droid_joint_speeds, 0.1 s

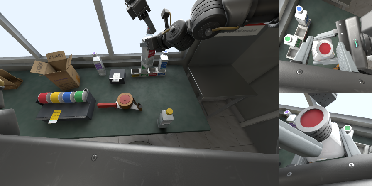R joints 116 23 -108 114 -37 -30 -41, 613 -3 1160, 69 52 -50, 60 -80 0, 53. L joints 127 14 -110 81 -41 36 -74, 602 -16 1238, 16 -56 -81, -96 -28 0, 48. Torso joints 742. Base. Camera 122 5 1425, 56 4 -83, 6 -100 0

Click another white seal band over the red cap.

[0.00, -0.01, 0.00, 0.00, 0.00, 0.00, 0.00, 0.60, 0.01, 0.01, 0.00, 0.00, -0.01, 0.01, -0.01, 0.54, 0.000, 0.000, 0.000, 0.00]
